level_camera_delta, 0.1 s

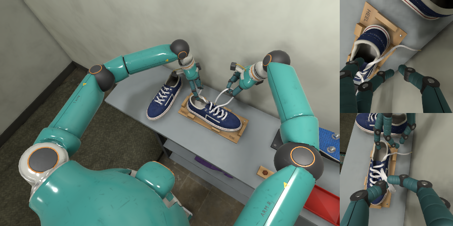R 171 716 444, -39 89 24, 38 -8 92, 15, tips 0 -17 146, 12 -8 133, -12 37 146. L 51 792 514, 32 95 -4, 1 4 100, 37, tips 0 12 145, 12 -72 146, -12 -11 147. Base. Camera 1693, -9 90 42, 99 10 0

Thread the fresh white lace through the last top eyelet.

R501500501500500500499t500501500i500500500m500501500 L500500500500500500499t500500500i500500500m500500500 B500500500
